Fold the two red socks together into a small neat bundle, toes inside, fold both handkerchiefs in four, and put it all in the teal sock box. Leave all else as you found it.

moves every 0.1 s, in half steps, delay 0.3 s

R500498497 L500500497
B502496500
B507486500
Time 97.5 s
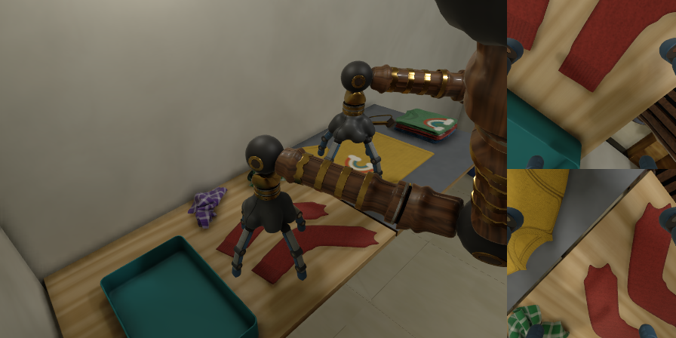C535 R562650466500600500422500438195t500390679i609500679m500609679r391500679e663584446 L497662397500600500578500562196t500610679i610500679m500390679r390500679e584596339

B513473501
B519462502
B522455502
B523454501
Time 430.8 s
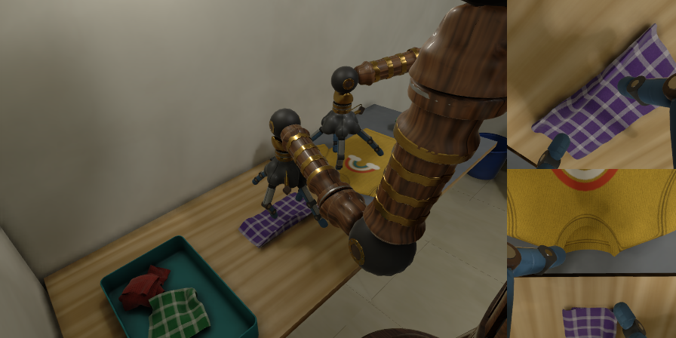C535 R561663499499600501489501401088t500447679i646500657m500554679r354500657e663568498 L512673447500600500425500433088t500554678i643500660m500446679r354500657e546612349

L507532490
L506524492
L504518490
L503512492
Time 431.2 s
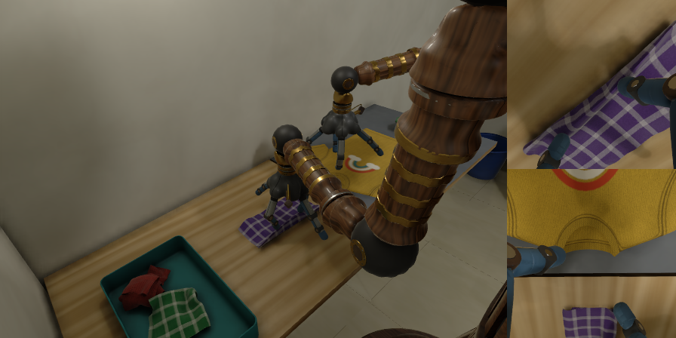C535 R561663499499600501489501401088t500447679i646500657m500554679r354500657e663568498 L513684447500600499424499435088t500554678i643500660m500446679r354500657e547612348

L503508494
L502504496
L502502496
L500500497
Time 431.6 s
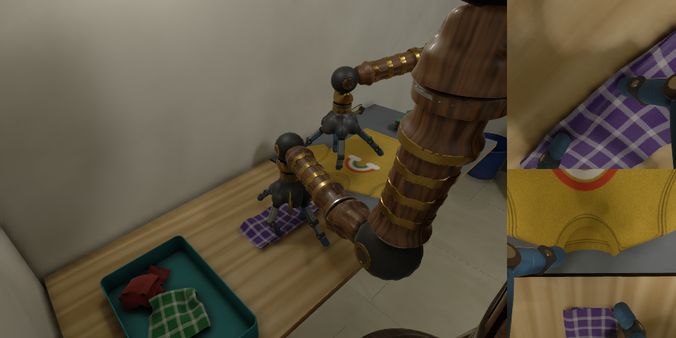C535 R561663499499600501489501401088t500447679i646500657m500554679r354500657e663568498 L514689445500600500424499435088t500554678i643500660m500446679r354500657e548612347

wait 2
L500498497
L502496496
L504494493
L506496492
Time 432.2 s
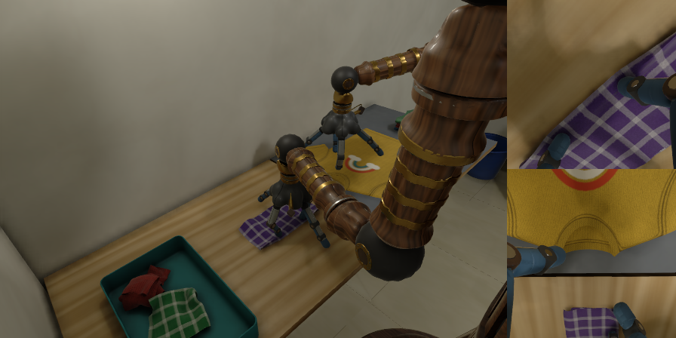C535 R561663499499600501489501401088t500447679i646500657m500554679r354500657e663568498 L514690445500600500424500435088t500554678i643500660m500446679r354500657e548612346

L504500490
L503502492
L502502496
L500502497
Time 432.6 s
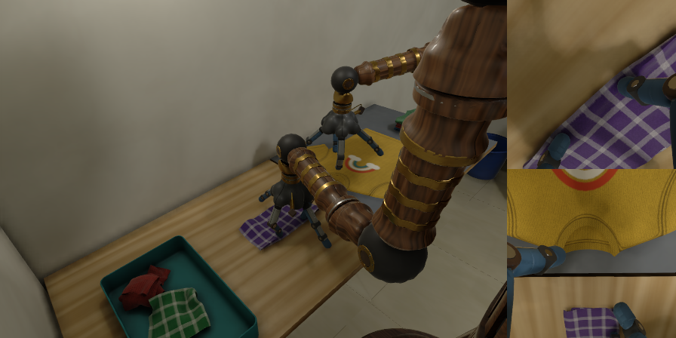C535 R561663499499600501489501401088t500447679i646500657m500554679r354500657e663568498 L515689444500600500424500435088t500554678i643500660m500446679r354500657e549612346

L500502497
hold
hold
hold
Lt500495500i503500497m500505500
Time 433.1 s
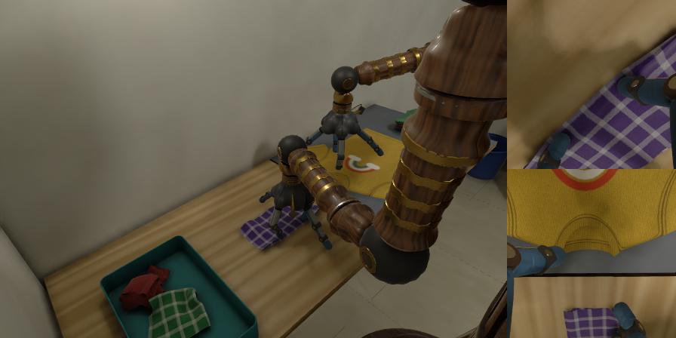C535 R561663499499600501489501401088t500447679i646500657m500554679r354500657e663568498 L516690444500600500424500435088t500554678i643500660m500447678r354500657e550612345

L499500499500500500500t500490500m500510500
Lt500489500m500511500
L500500497t500489500m500511500
Lt500489500m500511500
Lt500489500m500511500
Lt500489500m500511500
